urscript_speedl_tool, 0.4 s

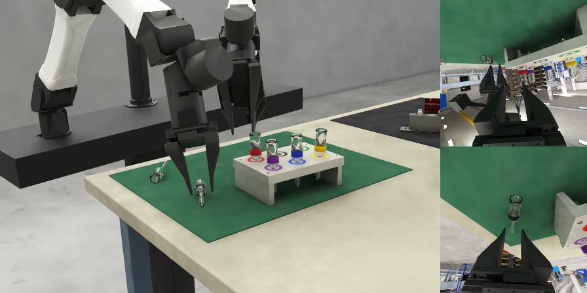R -47 328 823, 13 90 -42, 99 -11 7, 32. L 29 262 939, -6 45 -89, 99 -7 -10, 34. Camera 359, -1 30 95, 100 5 0

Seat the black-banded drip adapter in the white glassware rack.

speedl(in_tool([0.008, -0.004, 0.034, 0.01, 0.00, 0.00]), a=5) # right
rq_move(147) # right
speedl(in_tool([0.000, 0.000, 0.000, 0.00, 0.00, 0.00]), a=5) # left
rq_move(139) # left
